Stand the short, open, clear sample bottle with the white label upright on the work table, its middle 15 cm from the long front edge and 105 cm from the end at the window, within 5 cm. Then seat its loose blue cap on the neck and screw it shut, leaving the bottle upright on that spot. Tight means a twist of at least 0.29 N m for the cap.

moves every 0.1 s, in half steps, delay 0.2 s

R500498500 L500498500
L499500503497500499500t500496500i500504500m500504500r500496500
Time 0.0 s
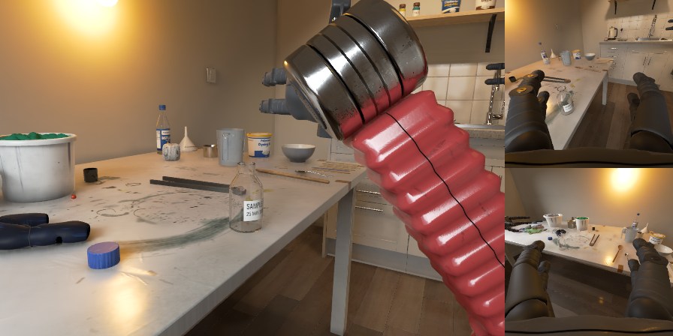C511 R651482460401507514514497599126t518426647i518574647m482574647r482426647e723547411 L522500369510507599599508489126t518574647i518426647m482426647r482574647e572555303

L495504509492498497500t500493500i500508500m500508500r500492500
L489514520481494495500t500490500i500510500m500510500r500490500
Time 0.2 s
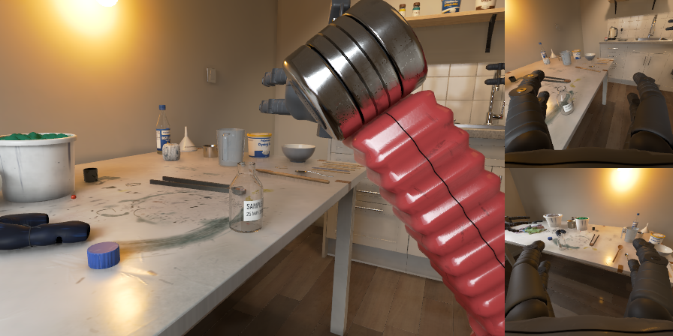C511 R651482460401507514514497599126t518426647i518574647m482574647r482426647e723547411 L522500370510508599599508489126t518571647i518429647m482429647r482571647e571555303

L482524535471488492500t500490500i500510500m500510500r500490500
L478530546463484489500t500491500i500504500m500504500r500496500
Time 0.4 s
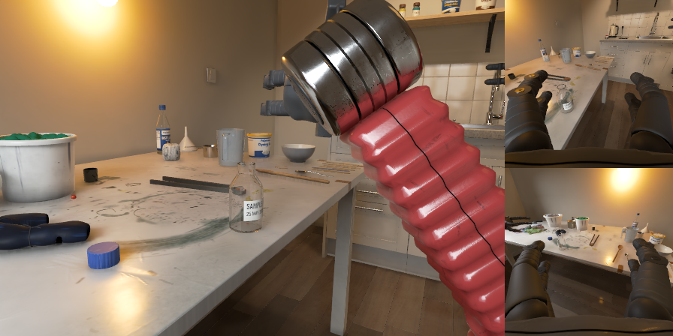C511 R651482460401507514514497599126t518426647i518574647m482574647r482426647e723547411 L521502372508517598600505491113t518565647i518436647m482436647r482564647e570554301

L474534552459480489500i500504500m500504500r500496500
L471538555457476490500t500502501i500507501m500507501r500493501
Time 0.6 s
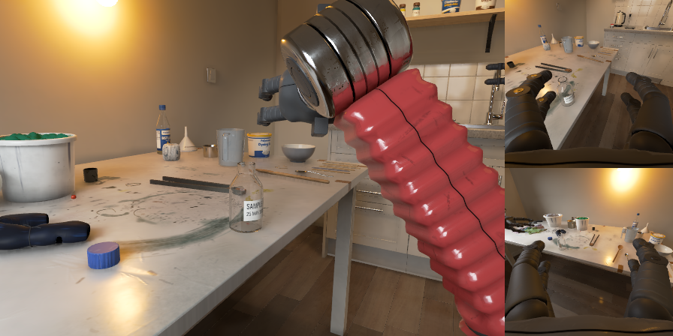C511 R651482460401507514514497599126t518426647i518574647m482574647r482426647e723547411 L518506378503530595600499497104t518559647i518439647m482439647r482561647e566551298

L471538555457474490500t500488502i500529501m500529501r500471501
L472538557458472491500t500502500i500501500m500501500r500499500
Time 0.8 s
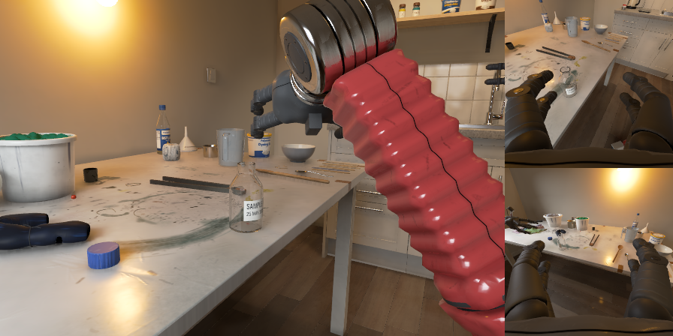C511 R651482460401507514514497599126t518426647i518574647m482574647r482426647e723547411 L514511384496545589600496507100t518560648i518443647m482443647r482557647e559547296

L472540559458470493500t500500499i500498499m500498499r500502499e424454514
L473538556462468496500t500505498i500487498m500487498r500513498
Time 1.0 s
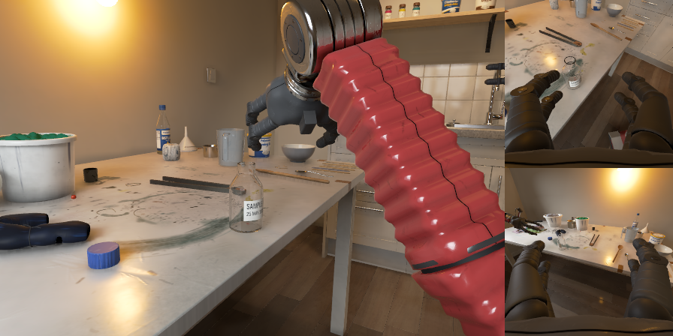C511 R651482460401507514514497599126t518426647i518574647m482574647r482426647e723547411 L511516390489559580598495517088t518556648i518452648m482452648r482548648e551542296

L474534552467468498500
L479526539476474499500
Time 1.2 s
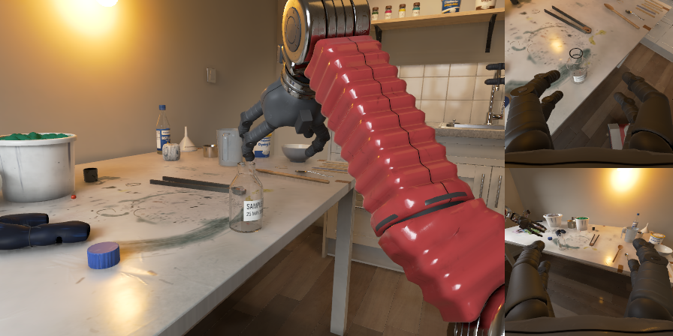C511 R651482460401507514514497599126t518426647i518574647m482574647r482426647e723548411 L509520394483567572596496527095t518558647i518446647m482446647r482554647e543537298

R501496497 L486516525485482500500i500498500m500498500r500502500
L495506513491492499500
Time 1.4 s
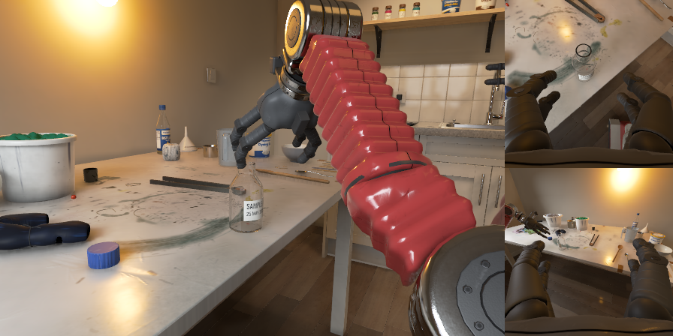C511 R651482460401507514514497599126t518426647i518574647m482574647r482426647e723547411 L506524399475575562593499538099t518558647i518443647m482443647r482557647e537532301

L499500503
L500498500500500500500
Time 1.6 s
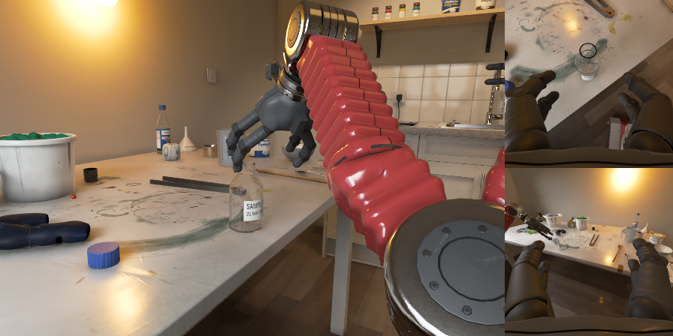C511 R651482460401507514514497599126t518426647i518574647m482574647r482426647e723547411 L505524400474576560592500540100t518558647i518442647m482442647r482558647e534530302

hold
hold
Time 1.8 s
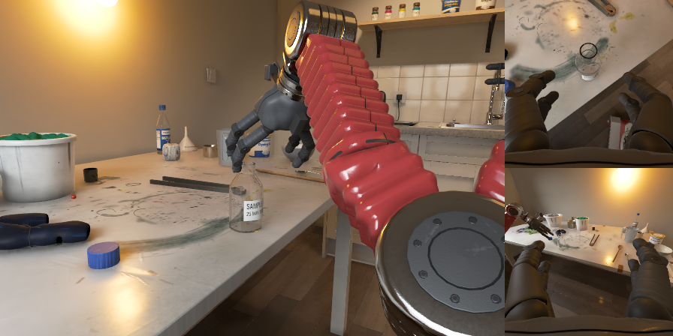C511 R651482460401507514514497599126t518426647i518574647m482574647r482426647e723547411 L505525400474576559592500540100t518558647i518442647m482442647r482558647e534530303

L501498497
Lt500497500i500502500m500502500r500498500
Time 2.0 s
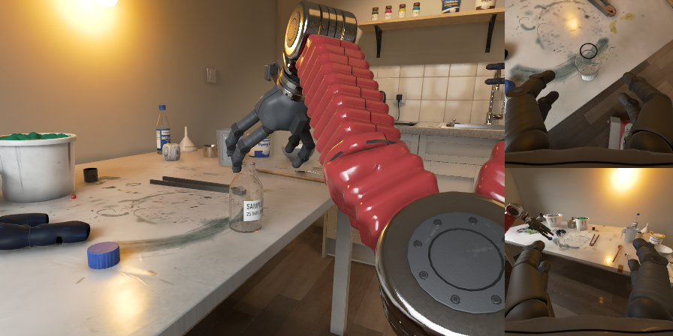C511 R651482460401507514514497599126t518426647i518574647m482574647r482426647e723547411 L505525400474576559592500540100t518558647i518442647m482442647r482558647e534530303

L499504503t500494500i500505500m500505500r500495500
L496512510
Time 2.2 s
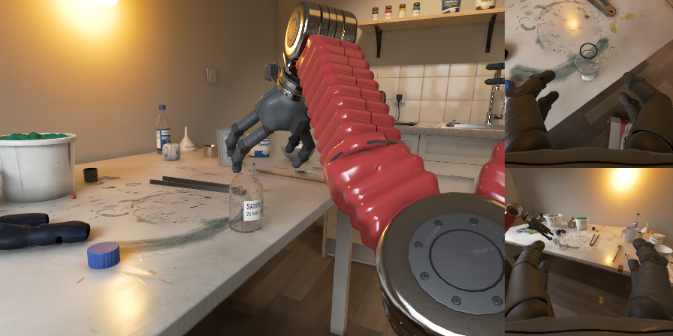C511 R651482460401507514514497599126t518426647i518574647m482574647r482426647e723547411 L505525400474576559592500540099t518557647i518442647m482442647r482558647e534530302

L491524521t500501500i500501500m500501500r500499500
L486532529t500492501i500515501m500515501r500485501
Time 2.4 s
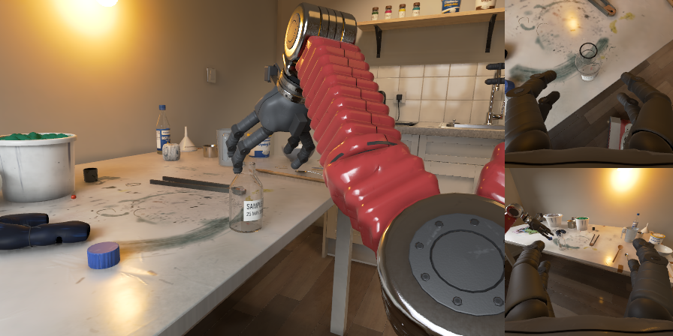C511 R651482460401507514514497599126t518426647i518574647m482574647r482426647e723547411 L505526401474576559592500540091t518553647i518446647m482446647r482554647e534531303

L484540535t500502500i500502500m500502500r500498500
L481546538t500501500i500501500m500501500r500499500
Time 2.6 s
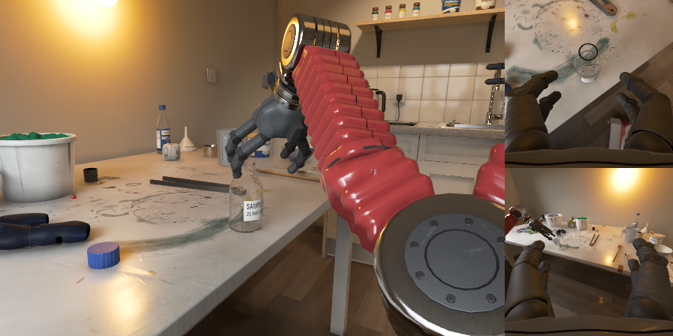C511 R651482460401507514514497599126t518426647i518574647m482574647r482426647e723547411 L503530404474576559592500540089t518553647i518448647m482448647r482552647e534531304

L482548540t500502499i500495499m500495499r500505499e505512522
L482546540e505514524
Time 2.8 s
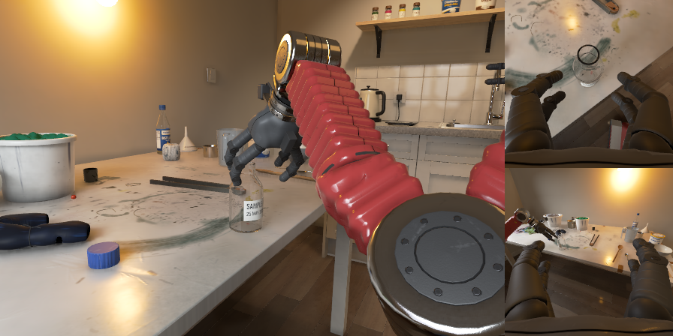C511 R651482460401507514514497599126t518426647i518574647m482574647r482426647e723547411 L501535409474576559592500540086t518553647i518451647m482451647r482549647e534531305

L485544537t500499500
L486538529
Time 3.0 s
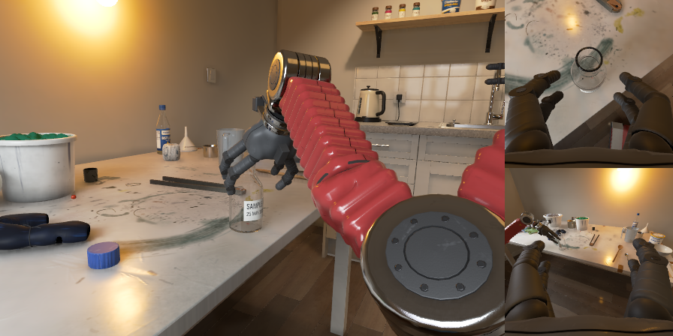C511 R651482460401507514514497599126t518426647i518574647m482574647r482426647e723547411 L500540413474576559592500540087t518552646i518449647m482449647r482551647e534533308

L489524522
L494512511
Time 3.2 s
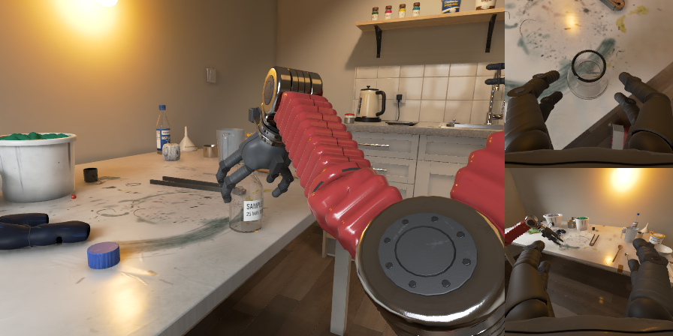C511 R651482460401507514514497599126t518426647i518574647m482574647r482426647e723547411 L498545417474576559592500540088t518552647i518448646m482448646r482552646e535533310

L498504505
L500500500
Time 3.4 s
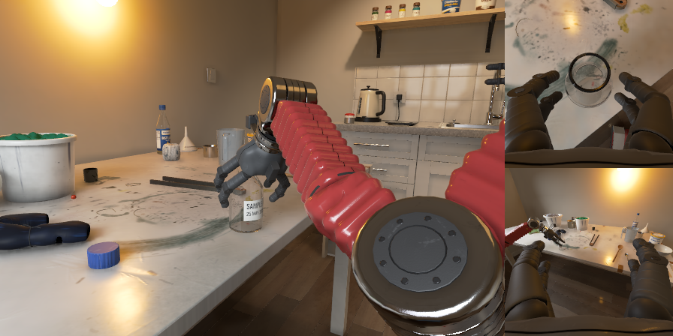C511 R651482460401507514514497599126t518426647i518574647m482574647r482426647e723547411 L497546418474576559592500540088t518552647i518448646m482448646r482552646e534534311

hold
hold
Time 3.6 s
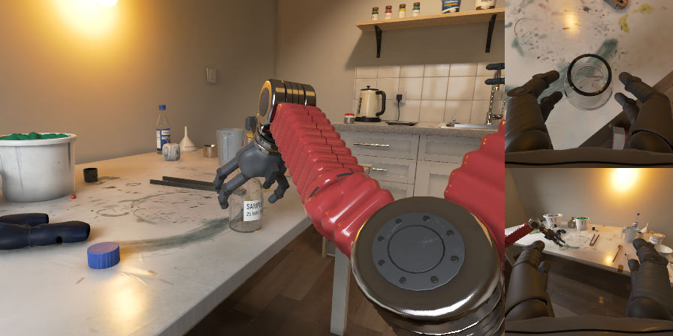C511 R651482460401507514514497599126t518426647i518574647m482574647r482426647e723547411 L497547418474576559592500540088t518552647i518448646m482448646r482552646e535534311

hold
hold
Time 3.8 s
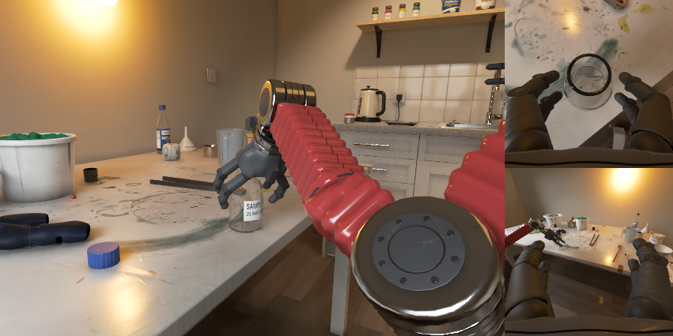C511 R651482460401507514514497599126t518426647i518574647m482574647r482426647e723547411 L497547418474576559592500540088t518552647i518448646m482448646r482552646e535534311

L499496498
L501494497
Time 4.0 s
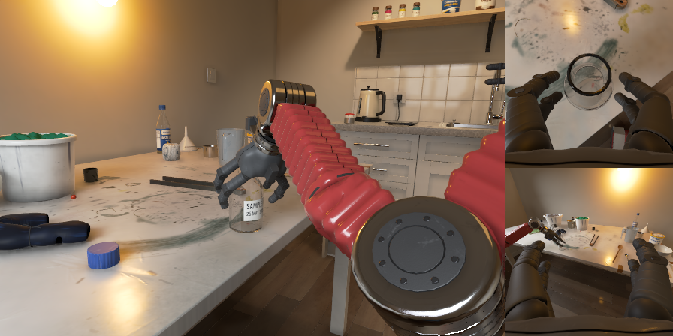C511 R651482460401507514514497599126t518426647i518574647m482574647r482426647e723547411 L497547418474576559592500540088t518552647i518448646m482448646r482552646e535534311

hold
hold
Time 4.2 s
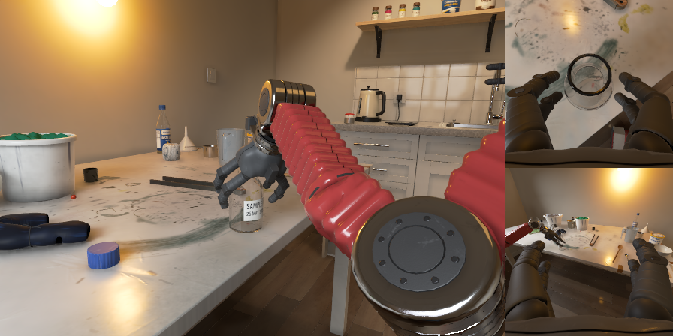C511 R651482460401507514514497599126t518426647i518574647m482574647r482426647e723547411 L497546418474576560592500540088t518552647i518448646m482448646r482552646e534534311

Lt500499500i500501500m500501500r500499500
Lt500495500i500504500m500504500r500496500
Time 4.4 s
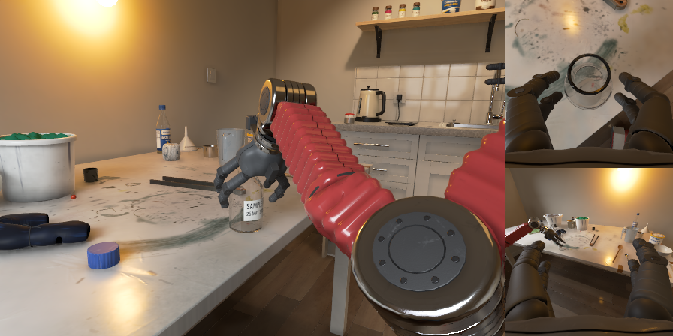C511 R651482460401507514514497599126t518426647i518574647m482574647r482426647e723547411 L497546418474576560592500540088t518552647i518448646m482448646r482552646e534534311

Lt500494500i500505500m500505500r500494500
Lt500496500i500506500m500506500
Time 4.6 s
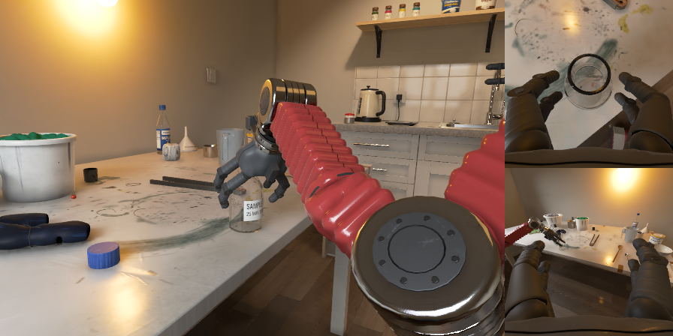C511 R651482460401507514514497599126t518426647i518574647m482574647r482426647e723547411 L497546418474576559592500540085t518551647i518449646m482449646r482551646e534534311

Lt500498500i500506500m500506500r500494500
Lt500499500i500505500m500505500r500495500
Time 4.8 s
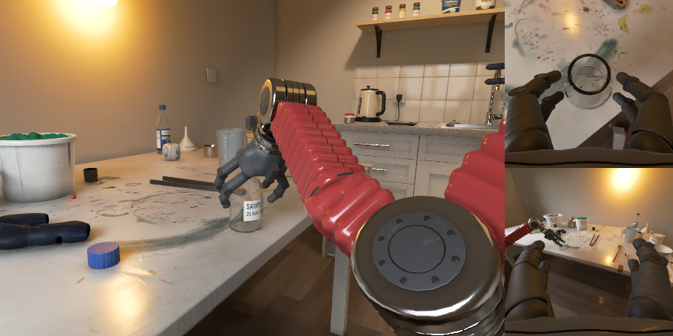C511 R651482460401507514514497599126t518426647i518574647m482574647r482426647e723547411 L497546418474576559592500540078t518547647i518453646m482453646r482547646e534534311

Lt500498500i500505500m500505500r500495500
Lt500497500i500505500m500505500r500495500
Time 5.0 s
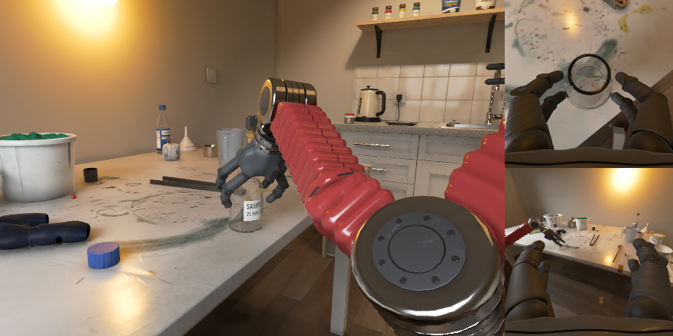C511 R651482460401507514514497599126t518426647i518574647m482574647r482426647e723547411 L497546418474576559592500540074t518546647i518456646m482456646r482544646e534534311

Lt500496500i500505500m500505500r500495500
Lt500495500i500505500m500505500r500495500
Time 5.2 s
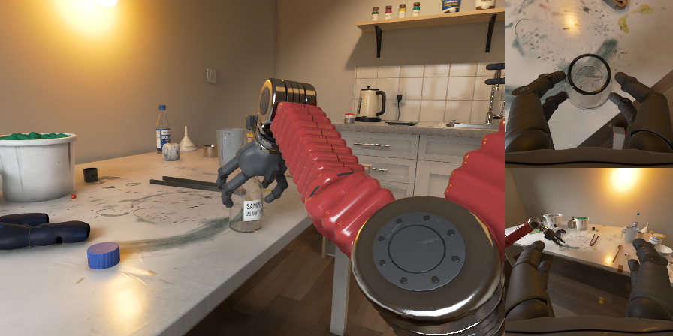C511 R651482460401507514514497599126t518426647i518574647m482574647r482426647e723547411 L497546418474576559592500540070t518545647i518459646m482459646r482541646e534534311

Lt500495500i500505500m500505500r500495500
Lt500495500i500500501m500500501r500499500
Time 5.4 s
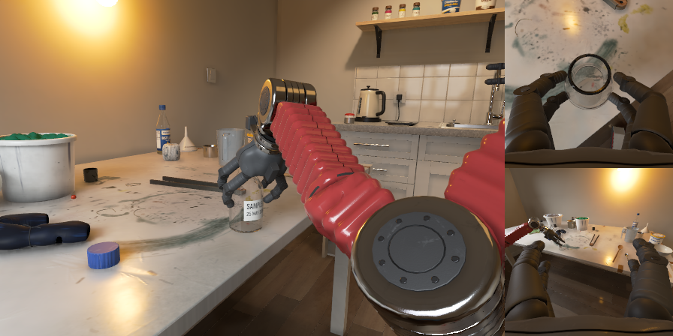C511 R651482460401507514514497599126t518426647i518574647m482574647r482426647e723547411 L497546418474576559592500540064t518541647i518461646m482461646r482538646e534534311

Lt500499500i500499500m500499500
Lt500495499i500509499m500509499r500492499
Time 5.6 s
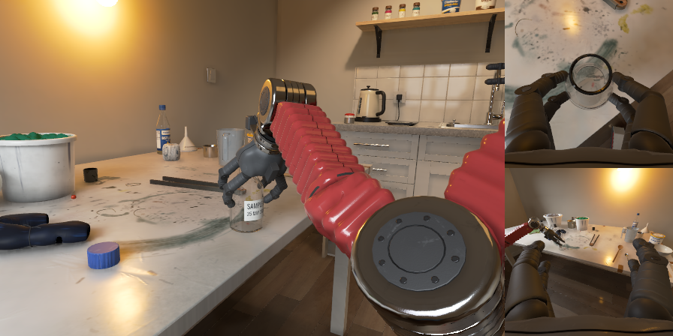C511 R651482460401507514514497599126t518426647i518574647m482574647r482426647e723547411 L497546418474576559592500540063t518540647i518461647m482461647r482538646e534534311

Lt500490499i500518497m500518497r500484498
Lt500485497i500523495m500523495r500478495
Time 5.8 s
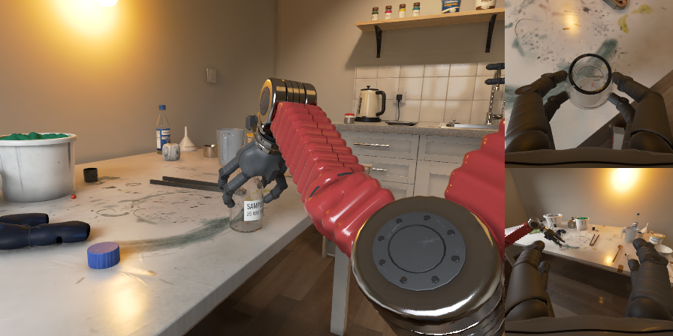C511 R651482460401507514514497599126t518426647i518574647m482574647r482426647e723547411 L497546418474576559592500540062t518539647i518462647m482461647r482538646e534534311

hold
L499492498r500479496
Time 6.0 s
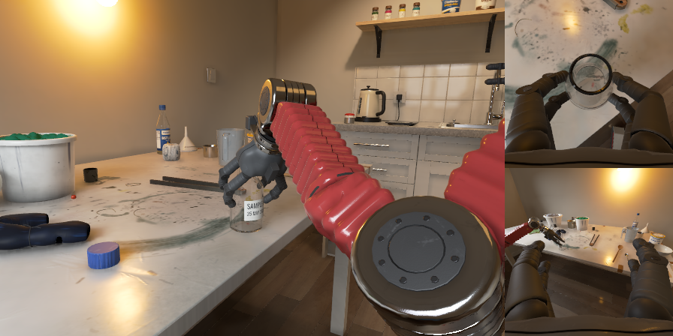C511 R651482460401507514514497599126t518426647i518574647m482574647r482426647e723547411 L497546418474576559592500540059t519538646i518464646m482464646r482537646e534534311

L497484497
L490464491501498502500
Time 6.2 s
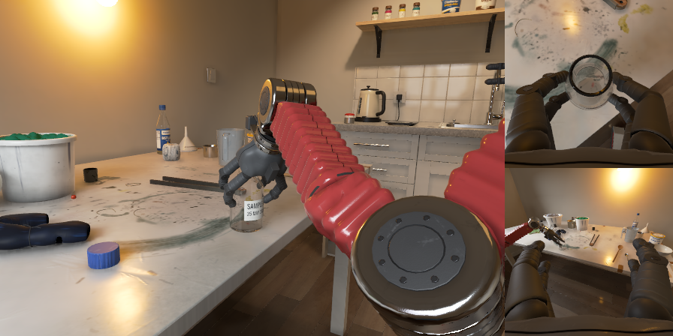C511 R651482460401507514514497599126t518426647i518574647m482574647r482426647e723547411 L497546418474576559592500540059t519538646i518464646m482464646r482536646e534533311

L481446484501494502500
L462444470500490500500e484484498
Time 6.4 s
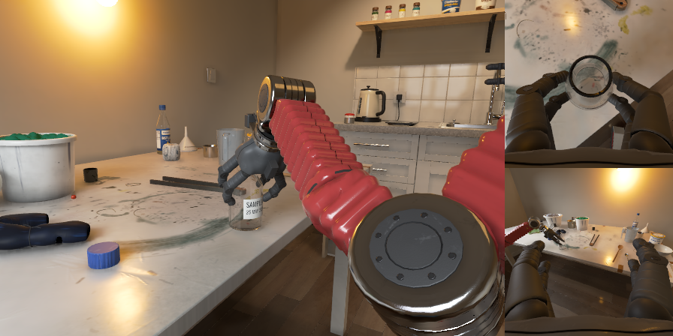C511 R651482460401507514514497599126t518426647i518574647m482574647r482426647e723547411 L496544418474576559591500540059t519538646i518464646m482464646r482536646e533532311

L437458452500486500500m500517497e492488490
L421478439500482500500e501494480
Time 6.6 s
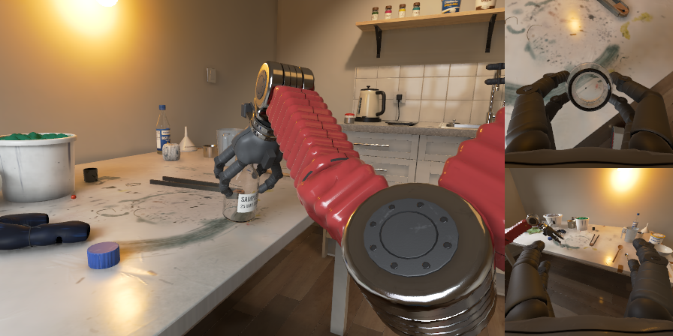C511 R651482460401507514514497599126t518426647i518574647m482574647r482426647e723547411 L491537414471576558589500545056t519537646i518465646m482467646r482535646e531530311

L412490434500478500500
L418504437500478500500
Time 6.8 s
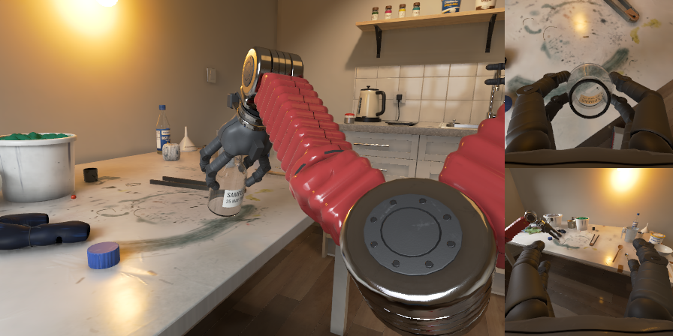C511 R651482460401507514514497599126t518426647i518574647m482574647r482426647e723547411 L481535407467576556586500551055t519536646i518465646m482467646r482535646e531529309

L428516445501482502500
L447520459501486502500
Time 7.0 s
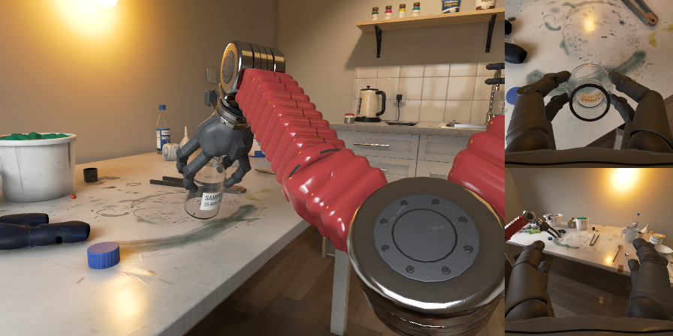C511 R651482460401507514514497599126t518426647i518574647m482574647r482426647e723547411 L473536400463576553582500557055t519536646i518465646m482467646r482535646e531529307

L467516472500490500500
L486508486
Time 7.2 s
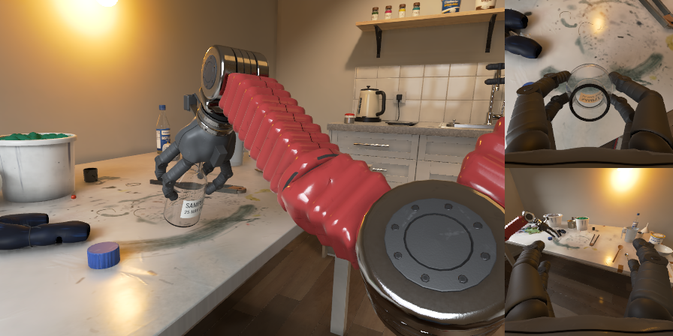C511 R651482460401507514514497599126t518426647i518574647m482574647r482426647e723547411 L468539397461576552580500560055t519536646i518465646m482467646r482535646e532529305

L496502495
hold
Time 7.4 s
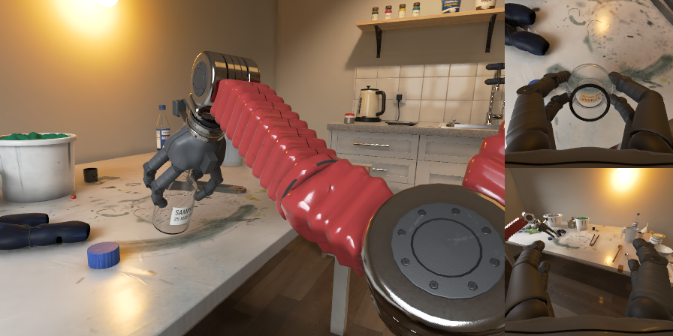C511 R651482460401507514514497599126t518426647i518574647m482574647r482426647e723547411 L466540395460576551579499562055t519536646i518465646m482467646r482535646e533529305

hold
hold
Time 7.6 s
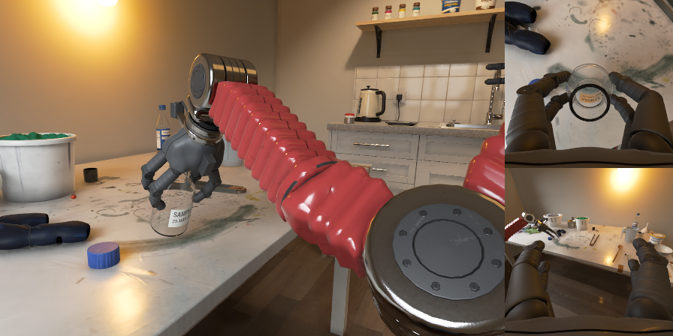C511 R651482460401507514514497599126t518426647i518574647m482574647r482426647e723547411 L466540395460576551578500562055t519536646i518465646m482467646r482535646e533529305

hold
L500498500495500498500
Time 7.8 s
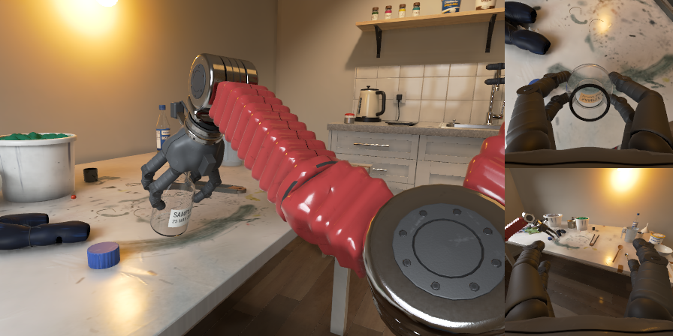C511 R651482460401507514514497599126t518426647i518574647m482574647r482426647e723547411 L466540395460576551578500562055t519536646i518465646m482467646r482535646e533529305

L500498500491500493500e486488512
L500498500485500489500
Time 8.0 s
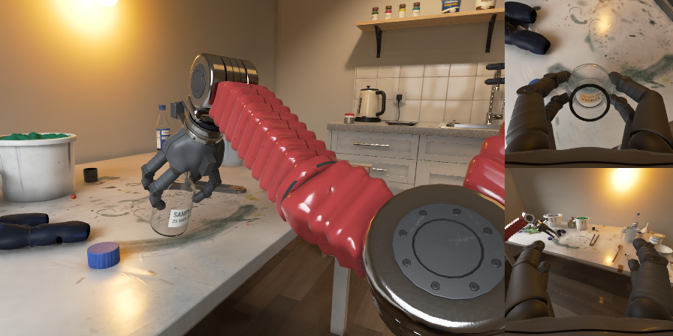C511 R651482460401507514514497599126t518426647i518574647m482574647r482426647e723547411 L466540395460577550579500562055t519536646i518465646m482467646r482535646e532529305

L501500502481500486500
L498500501479500485500
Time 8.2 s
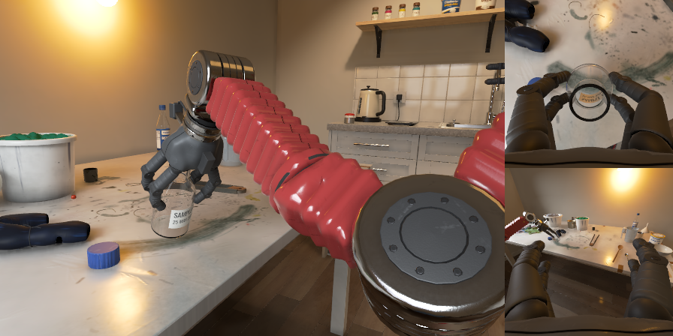C511 R651482460401507514514497599126t518426647i518574647m482574647r482426647e723547411 L466541396464581546579500562055t519536646i518465646m482467646r482535646e530527307

L498500501478500483500
L500500500478500483500
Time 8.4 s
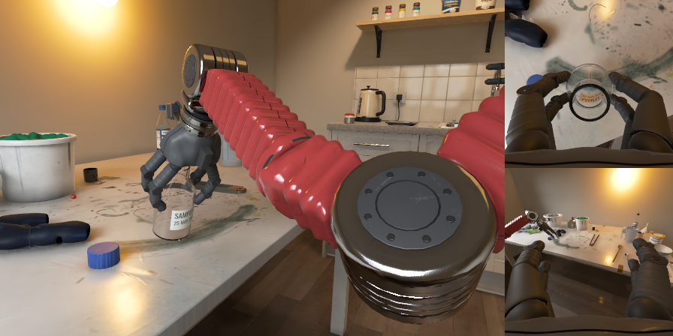C511 R651482460401507514514497599126t518426647i518574647m482574647r482426647e723547411 L466542396468587539579501562055t519536646i518465646m482467646r482535646e526522309

L500502500478500483500
L500504500479500485500
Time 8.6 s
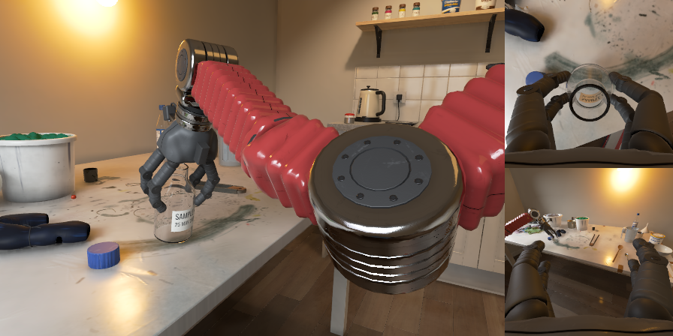C511 R651482460401507514514497599126t518426647i518574647m482574647r482426647e723547411 L466542396474591531579501562055t519536646i518465646m482467646r482535646e522517312

L498504501479500487500e480470534
L500506500487500490500
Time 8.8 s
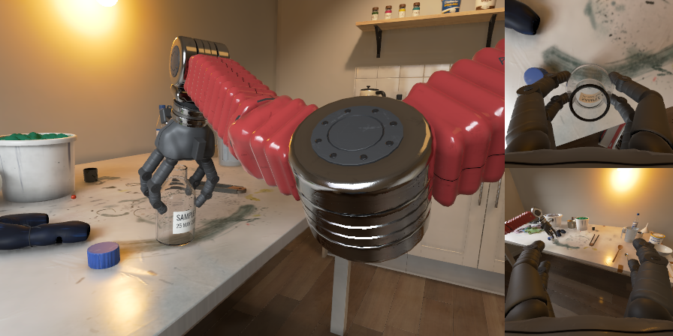C511 R651482460401507514514497599126t518426647i518574647m482574647r482426647e723547411 L466543396480595524579501562055t519536646i518465646m482467646r482535646e519513315

L500508500496500495500
L501504497
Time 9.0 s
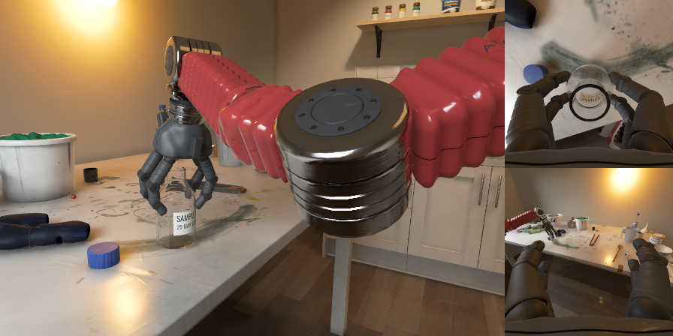C511 R651482460401507514514497599126t518426647i518574647m482574647r482426647e723547411 L466544396483597518579502562055t519536646i518465646m482467646r482535646e518511318

hold
hold
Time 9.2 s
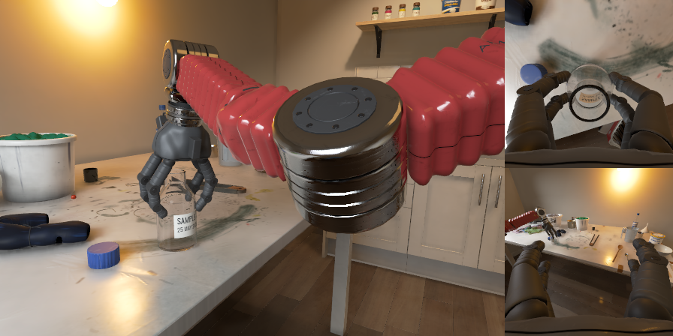C511 R651482460401507514514497599126t518426647i518574647m482574647r482426647e723547411 L466545395484597518579501562055t519536646i518465646m482467646r482535646e518511318

L500500500t499492499i501515498m501512498r501485497
Lt500497500i500505500m500504500r500495500
